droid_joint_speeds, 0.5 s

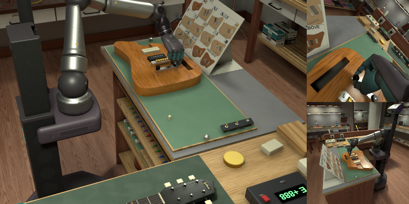R joints -67 43 -71 91 4 64 78, 538 61 939, 0 -1 -100, 27 -96 1, 3, tips 12 33 123, 16 59 125, 7 44 64, -10 41 57, -21 40 52. Torso joints 558. Base. Camera -184 -1321 1831, 33 74 -58, 92 -39 2

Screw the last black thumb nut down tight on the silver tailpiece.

[0.06, 0.07, 0.00, -0.10, 0.05, 0.18, 0.13, 1.00, 0.006, 0.001, 0.000, 0.000, 0.000, 0.000, 0.000, 0.002, -0.001, 0.000, 0.005, -0.003, 0.000, 0.000, 0.000, 0.000, 0.000, 0.000, 0.000]
